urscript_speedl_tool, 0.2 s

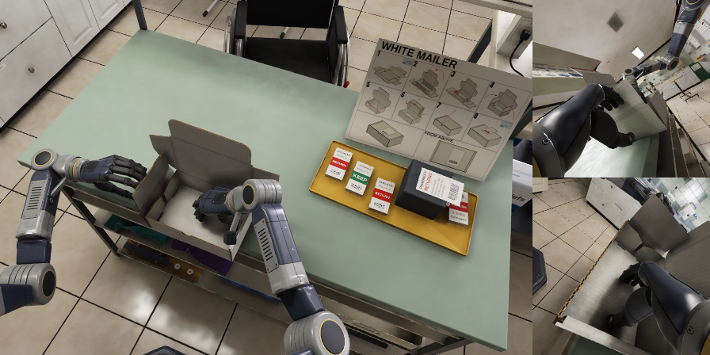R -94 886 424, -1 100 2, -93 -1 37, 74, tips 15 0 124, 21 89 126, 4 90 125, -13 92 122, -27 94 107. L -295 825 478, 83 53 -19, -52 85 10, 62, tips 15 -8 124, 21 -85 126, 4 -85 125, -12 -86 122, -27 -88 109. Base. Camera 1753, 3 84 54, 100 -4 0

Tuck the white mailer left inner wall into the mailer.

speedl(in_tool([-0.002, -0.001, 0.001, 0.00, 0.00, 0.00]), a=5) # right
rq_move(61) # right
set_thumb([0.000, 0.000, 0.000]) # right
set_index([0.000, 0.000, 0.000]) # right
set_middle([0.000, 0.000, 0.000]) # right
set_ring([0.000, 0.000, 0.000]) # right
set_little([0.000, 0.000, 0.000]) # right
speedl(in_tool([-0.017, -0.058, 0.060, 0.02, 0.29, 0.23]), a=5) # left
rq_move(88) # left
set_thumb([0.000, 0.000, 0.000]) # left
set_index([0.000, 0.000, 0.000]) # left
set_middle([0.000, 0.000, 0.000]) # left
set_ring([0.000, 0.000, 0.000]) # left
set_little([0.000, 0.000, 0.000]) # left
set_base([0.000, 0.000, 0.00])
